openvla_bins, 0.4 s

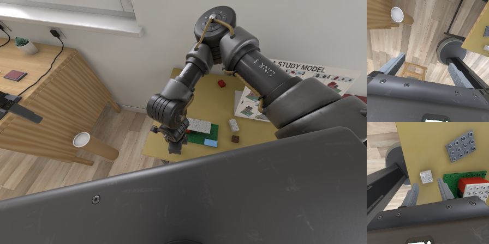R -28 110 581, 0 46 89, 7 -89 46, 48. L -466 -16 352, 0 46 89, 99 11 -6, 110. Camera 626, 0 -46 -89

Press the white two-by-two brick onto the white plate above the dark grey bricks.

126 142 150 127 128 127 111 128 128 128 128 128 128 255
